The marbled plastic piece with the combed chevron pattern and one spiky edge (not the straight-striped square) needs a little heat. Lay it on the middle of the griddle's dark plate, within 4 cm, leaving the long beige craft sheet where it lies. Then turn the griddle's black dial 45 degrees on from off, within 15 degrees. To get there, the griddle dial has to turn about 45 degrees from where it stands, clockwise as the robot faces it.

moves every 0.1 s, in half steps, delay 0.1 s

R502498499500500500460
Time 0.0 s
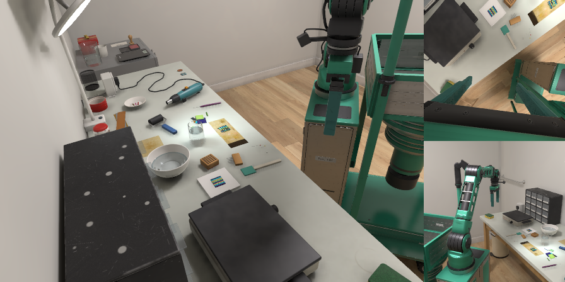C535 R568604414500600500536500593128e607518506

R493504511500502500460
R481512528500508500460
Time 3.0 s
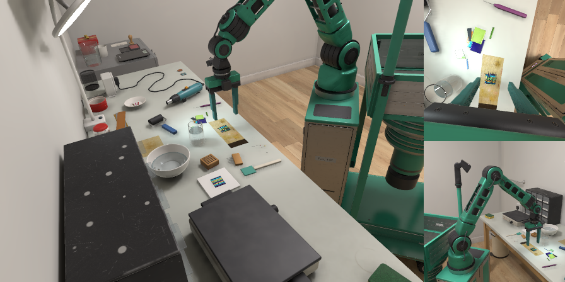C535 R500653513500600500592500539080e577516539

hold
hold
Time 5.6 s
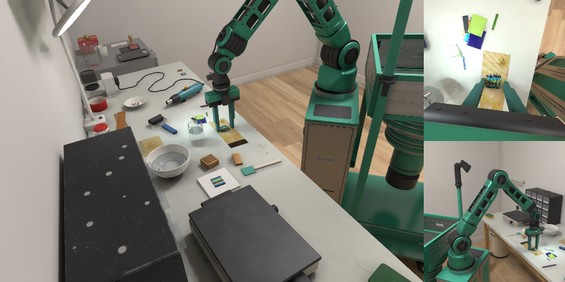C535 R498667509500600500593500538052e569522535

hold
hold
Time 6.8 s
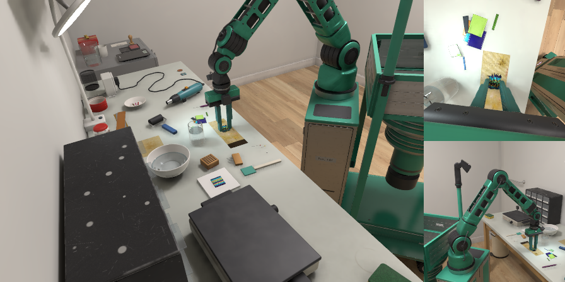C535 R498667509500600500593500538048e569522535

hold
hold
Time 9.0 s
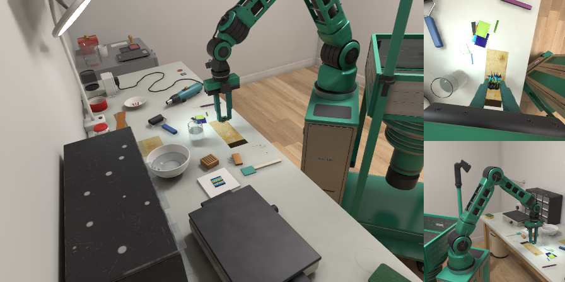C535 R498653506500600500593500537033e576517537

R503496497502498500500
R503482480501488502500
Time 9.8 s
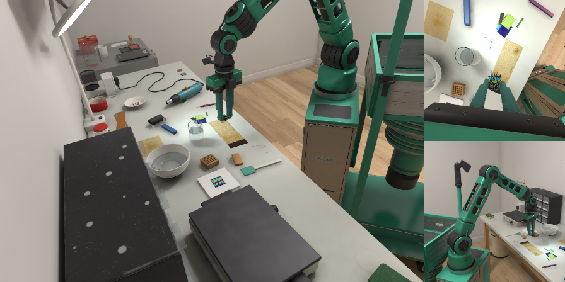C535 R500642490494600499576505564033e582516533

R510478418502462509500
R510488418502462509500
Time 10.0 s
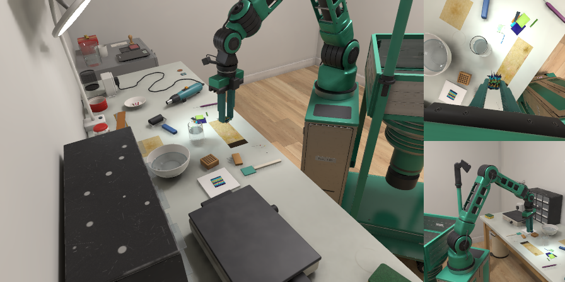C535 R500639480490600499564507577033e584516528

R513492415500460508500
R511496414500462508500
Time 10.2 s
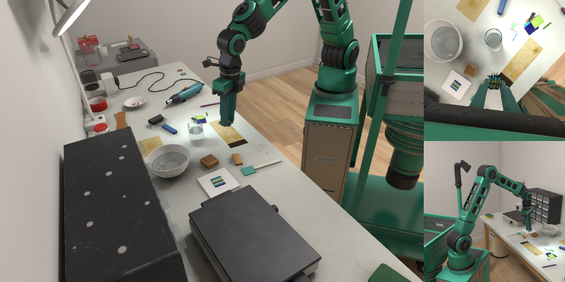C535 R501638471488599497552509585033e585517525

R511496412500462508500
R511498412500460508500
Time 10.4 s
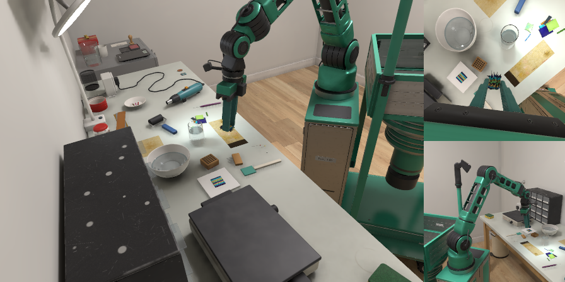C535 R502638464486599496542509590033e585518523

R510498416500462508500
R513500415500462508500
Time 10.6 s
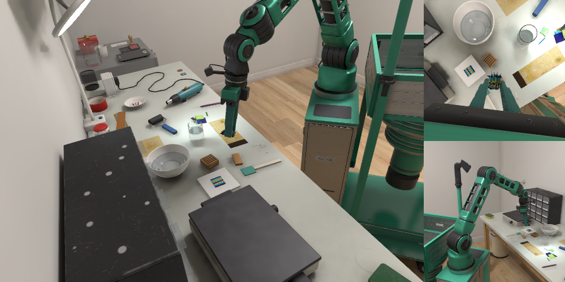C535 R503638453484598494525510596033e585520517

R511498414500460508500
R511496414500460508500e488530456
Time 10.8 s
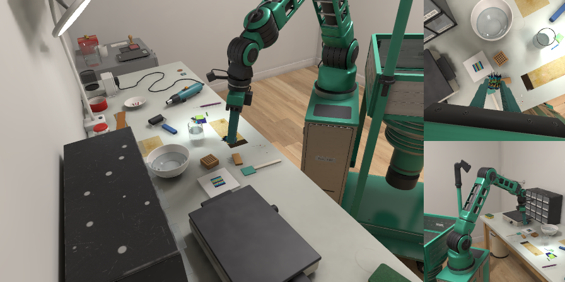C535 R504638446482598492515510598033e586521514

R511498412500462508500e488532456
R513498413500462508500e486532457
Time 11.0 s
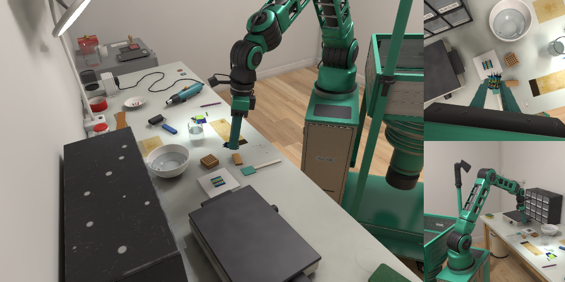C535 R505638435481598490497510599033e586525508

R511498414500462508500e483534461
R513498415498460508500e482534463
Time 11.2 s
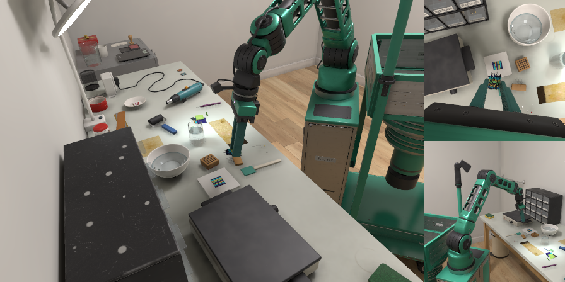C535 R506638426480597487483509598033e586527503

R513498415498460508500
R511498414500462508500
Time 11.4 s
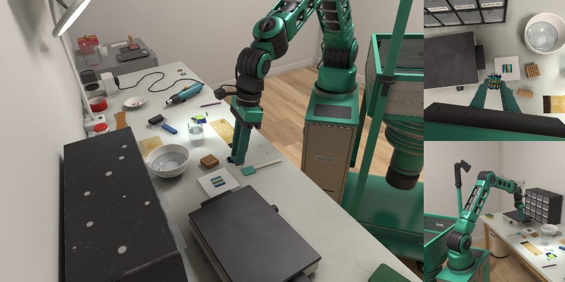C535 R507638417480597484469509595033e587530499

R513498411500462508500
R513498415500462508500
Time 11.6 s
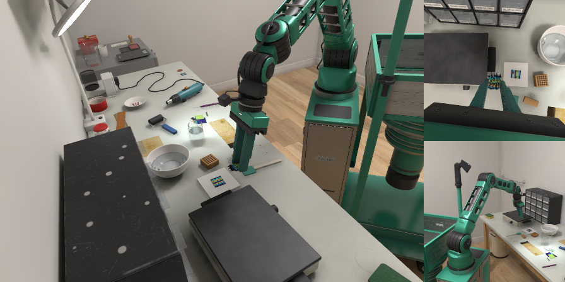C535 R508638410479596482459508591033e587532497

R513498413500460508500
R511498414500460508500
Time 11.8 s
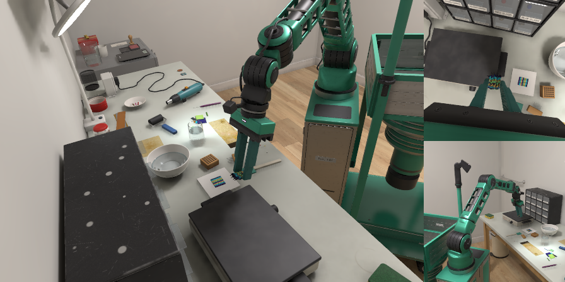C535 R509637399480596479443506582033e586538490

R513498413498460508500
R513500415498462508500
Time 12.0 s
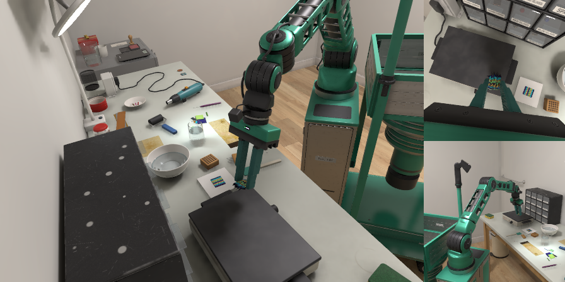C535 R510637390480595476432504573033e585543486

R511506414500462508500
R510516416500466508500
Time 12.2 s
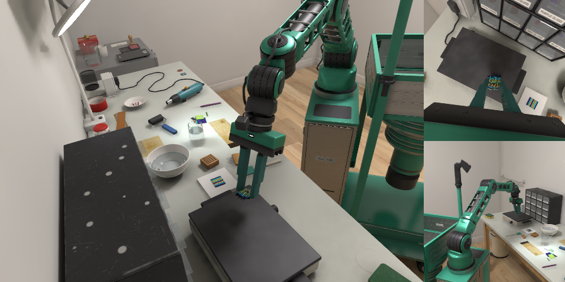C535 R511638381481595474422502563033e583550481

R506526423499472506500
R502536433499482504500
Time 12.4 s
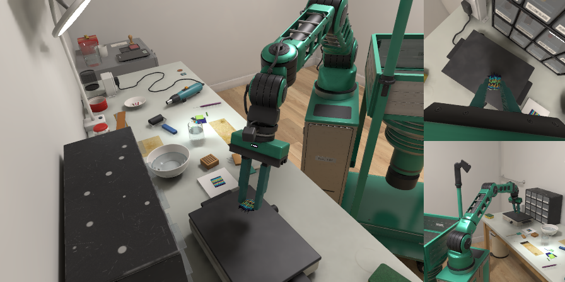C535 R512640373482594472416500554033e581557477

R497542452
R497538468
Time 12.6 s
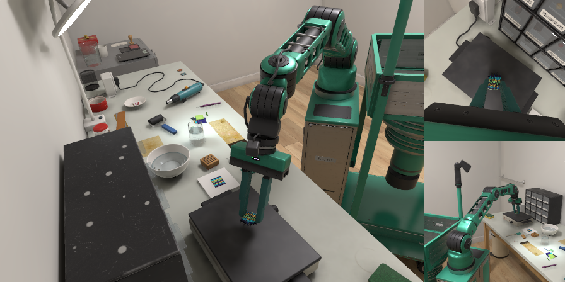C535 R511645368482594472414499552033e579566473

R497526485
R499512494498500500500
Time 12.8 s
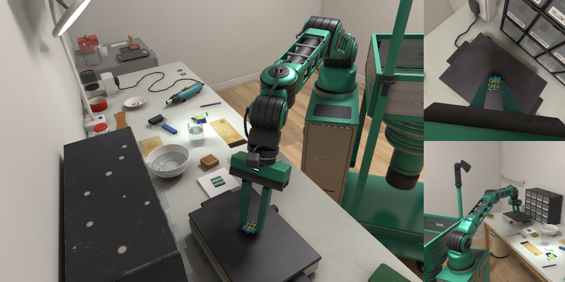C535 R511648366482594472414499552033e578569472

hold
hold
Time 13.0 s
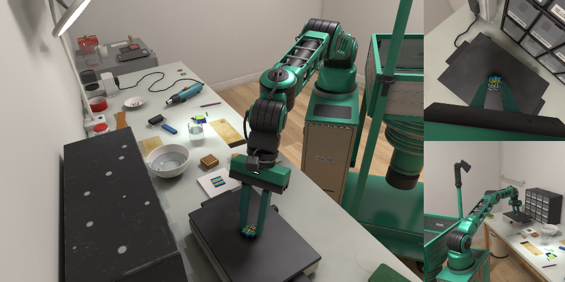C535 R511649366483594471414500552033e578569471

hold
R502498500500500500523
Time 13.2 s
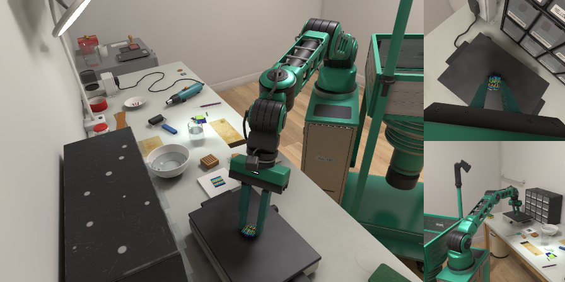C535 R511649366483594471414500552033e578569472

hold
hold
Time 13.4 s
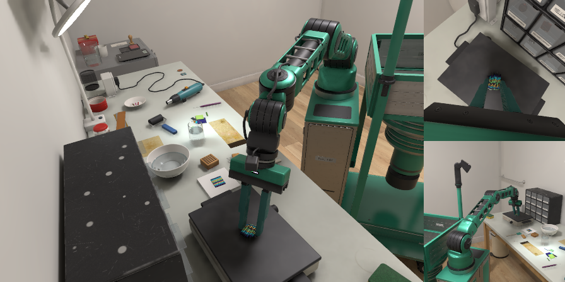C535 R511648366483594471414500552033e578569472

hold
hold
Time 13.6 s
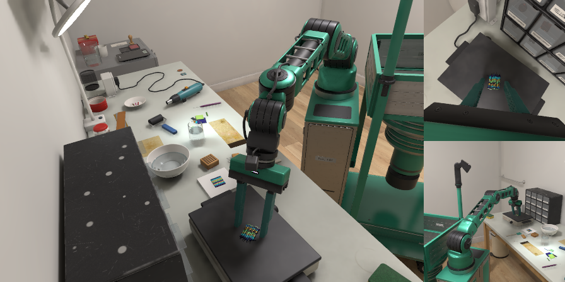C535 R511648366483594471414500552056e578569472

hold
hold
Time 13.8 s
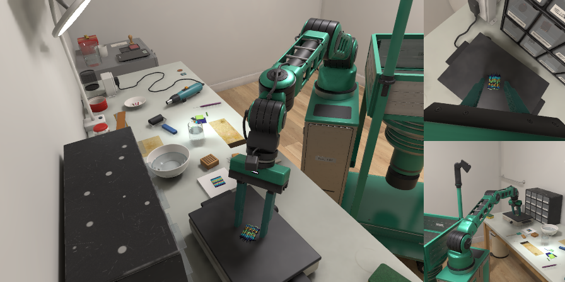C535 R511648366483594471414500552056e578569472

hold
hold
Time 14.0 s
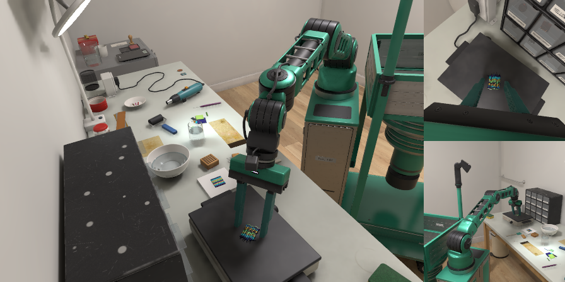C535 R511648366483594471414500552056e578569472

hold
hold
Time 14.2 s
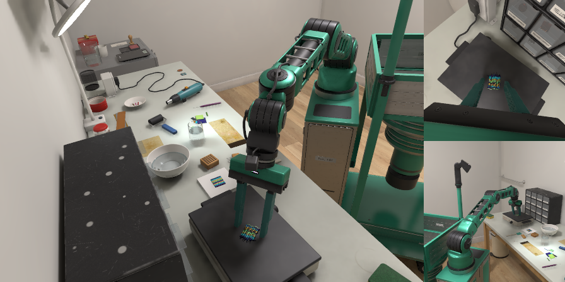C535 R511648366483594471414500552056e578569472

hold
R504486501
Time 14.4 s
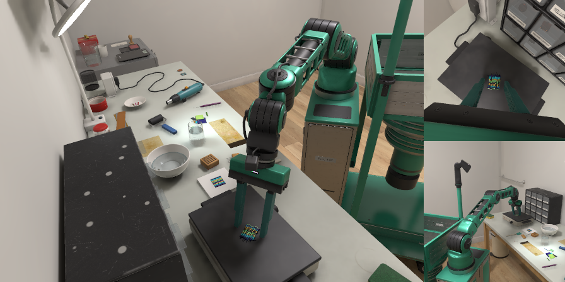C535 R511648366483594471414500552056e578569472

R507464506
R520452517502508507500e507456520
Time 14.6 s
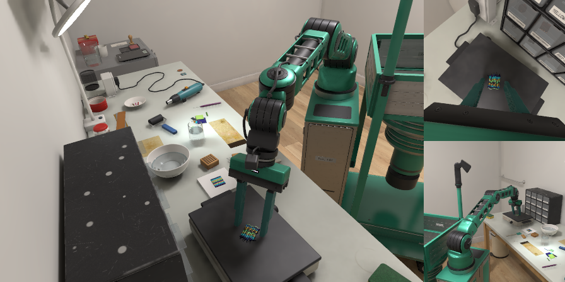C535 R511645366483594471414500552056e578567472

R539458534506518516500
R563476554511528523500
